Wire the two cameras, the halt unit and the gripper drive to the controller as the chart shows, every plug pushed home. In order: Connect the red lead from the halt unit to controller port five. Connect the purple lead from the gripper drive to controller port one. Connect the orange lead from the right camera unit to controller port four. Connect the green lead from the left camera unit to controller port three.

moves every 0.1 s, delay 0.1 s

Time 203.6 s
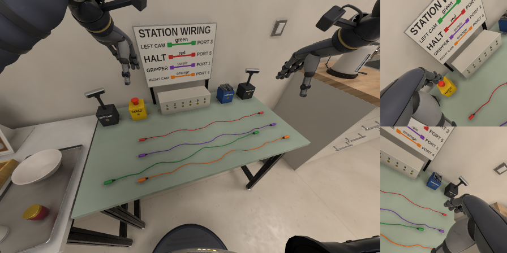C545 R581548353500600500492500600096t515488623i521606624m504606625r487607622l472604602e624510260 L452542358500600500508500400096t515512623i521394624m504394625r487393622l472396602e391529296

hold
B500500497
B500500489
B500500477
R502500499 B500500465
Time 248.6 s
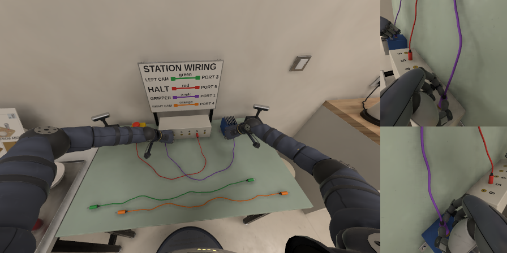C545 R567656394527568568412547489003t519533607i519558607m506545562r490544556l478542551e606593298 L461655383474571565405469496002t519466607i519442607m507455563r490457556l478459551e403568308

hold
hold
R500500508500500500500 L499500508
R500500509
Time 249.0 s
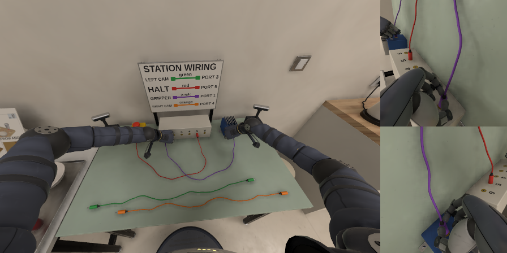C545 R567656394527568568412547489003t520533607i519557607m506545562r490544556l478542551e606593298 L461655383474571565405469496002t519466607i519442607m507455563r490457556l478459551e403568308

R500500510 L499500509
R500500511 L498500510
R501500512 L499500511e505495504
R501500513 L498500512e505496504
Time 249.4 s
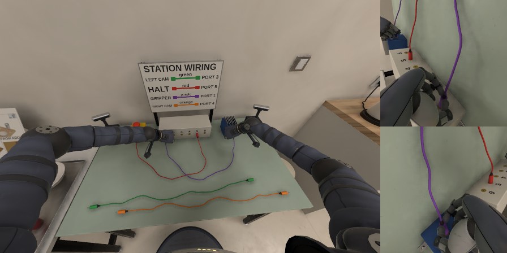C545 R566656395527568568412547488003t520533607i519557607m506545562r490544556l478542551e606593299 L461655384474571565405469496002t519466607i519442607m507455563r490457556l478459551e403568309

Le503497502
Ri504479486
hold
hold
R501500504 L499501503
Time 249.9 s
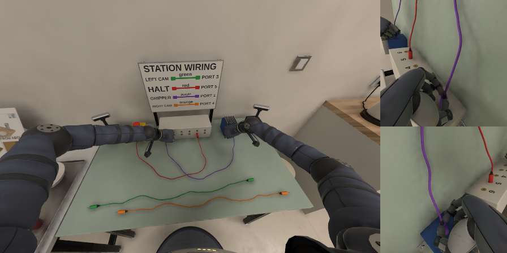C545 R566655395527568568412547488003t520533607i519557607m506545562r490544556l478542551e605593299 L461655384474571565405469496002t519466607i519442607m507455563r490457556l478459551e404567309

R501500500t500519489i503484491 L499501500t500482489i503517489
Rt500507497i501494497 L499501499t500493497i501506497
R501500500t500499500i500501500 L499500499t500501500i500499500
Rt500498500i500502500 Lt500502500i500498500
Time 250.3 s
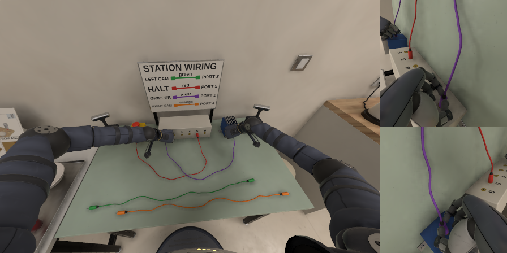C545 R567655393527568568412547488003t520533607i519557607m506545562r490544556l478542551e606592297 L461655383474571566405469496002t519466607i519442608m507455563r490457556l478459551e403568307

Rt501496501i500503500 Lt501504501i500497500
Rt501495501i500504500 Lt501505500i500496500
Rt499494500i499508500m500499505r500498503l501498502 Lt499506500i499492500m500501505r500502504l500500503
R500500500t498497499m500498507r500499503l500499503 Li498494500m500502507r500501504l500501503
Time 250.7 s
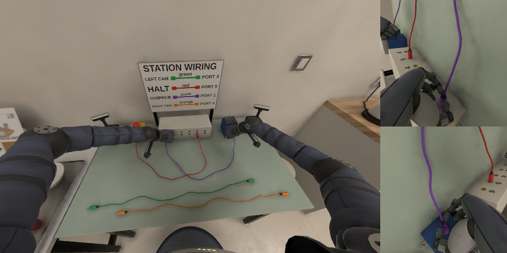C545 R567655393527568568412547489009t521529608i519561607m506545562r490544556l478542551e606592296 L461655383474571565405469496008t519470607i519438608m507455563r490457556l478459551e403568307

Rt497499499m500499508r500498506l501498506 Lm500502507r500502507l501502506
Rm500500506r500499503 Lm500500506l500501504
Rm500500505l500500502 Lr500500503l500500503
Rr500500502l500500502 Lt499500499m500499503r500500502l500500502
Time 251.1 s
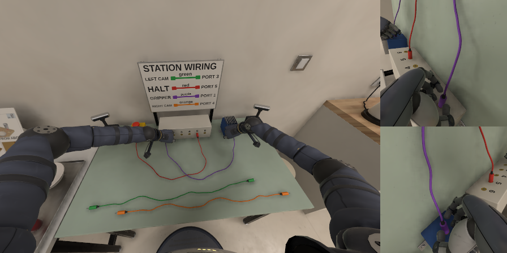C545 R567655394527568568412547489014t518526607i518567607m506543571r490541562l479539556e606592297 L461655383474571565405469496014t518474607i517432608m507457571r490459563l479460556e403568307

R500499499 L500499499r500500502
R500495497l501499502 L500495497
R501489493r500500502 L500489494r500500502l500500501
R502482488500501500500l500500501 L500482489501499500500
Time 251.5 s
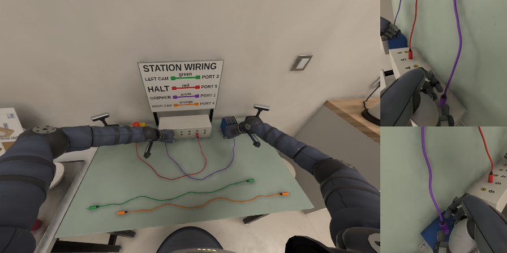C545 R567655393527568568412547489014t517526607i518567607m506543574r490541564l479539558e607592296 L461654382474571565405469496014t517474606i517432608m507456574r490459565l478460558e402567307

R504479483500502501500 L499479483501497500500
R508482476502507502500r500499501 L496483473501493499500l501501501
R512489469503513503500 L491489466502487498500
R515495465504517504500 L487495463503483498500e476518476
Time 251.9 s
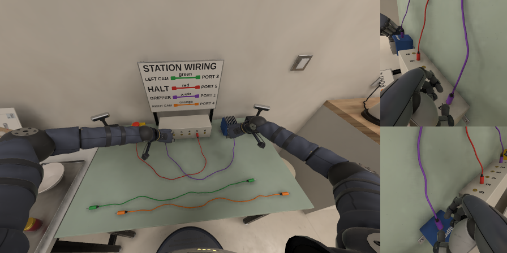C545 R569647386530567568411546493014t517526607i518567607m506543574r490541565l478539559e614589291 L460647375471570565405470491014t517474606i517432608m507456574r490459566l478461559e395567302

R516499464504518505500 L486499462503481498500
R517501465504518505500 L486501462503481497500
R517502465504518505500 L486502462503481497500
R517501465505519505500 L485501462504481498500
